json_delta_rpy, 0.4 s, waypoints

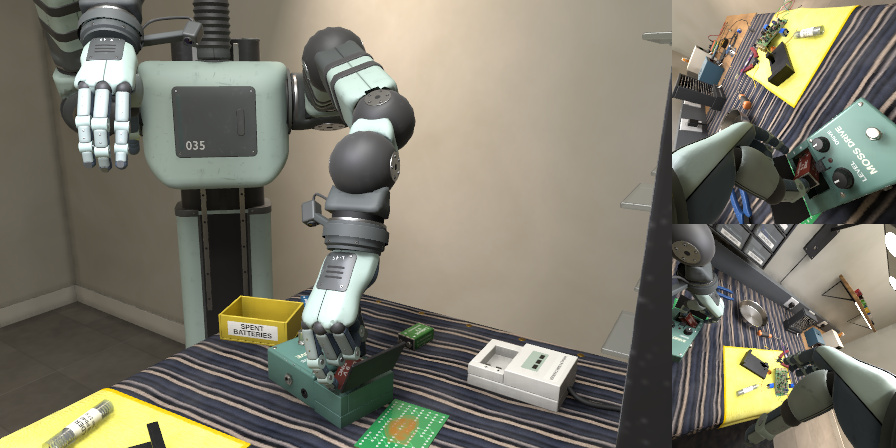R 555 -68 265, 0 0 -100, 100 0 0, 81, tips 13 -10 103, 18 89 104, 3 90 105, -11 90 102. L 662 144 59, -9 25 -96, -72 66 24, 26, tips 12 -13 104, 13 -65 105, 5 -38 53, -8 -36 47. Camera 1171 50 348, -95 16 -26, 17 99 0

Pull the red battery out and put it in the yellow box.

{"right": {"position": {"x": 0.0, "y": -0.1, "z": 0.0}, "rotation": {"roll": 0.0, "pitch": 0.1, "yaw": 0.0}}, "left": {"position": {"x": 1.0, "y": -6.9, "z": -5.7}, "rotation": {"roll": 3.4, "pitch": 3.5, "yaw": -6.6}, "grip": 0.47, "thumb": {"thumb_x": 1.1, "thumb_y": 9.0, "thumb_z": 0.1}, "index": {"index_x": 0.0, "index_y": -7.1, "index_z": 0.0}, "middle": {"middle_x": 0.0, "middle_y": 1.2, "middle_z": 6.3}, "ring": {"ring_x": 0.0, "ring_y": 0.6, "ring_z": 4.7}}}
